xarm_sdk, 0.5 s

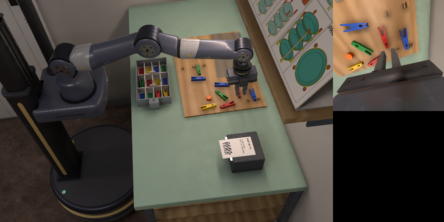R 748 -131 894, 5 0 -100, 100 -2 5, 17. Base. Camera 458 -1029 1922, -1 63 -77, 99 -8 -8
arm.set_servo_cartesian([747.9, -130.6, 893.7, 176.9, 0.2, 89.0])
arm.set_gripper_position(132)
base.move(0.0, 0.0, 0.0)

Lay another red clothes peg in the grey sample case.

arm.set_servo_cartesian([747.5, -130.6, 887.8, 177.2, 0.1, 88.9])
base.move(0.0, -0.2, 0.0)
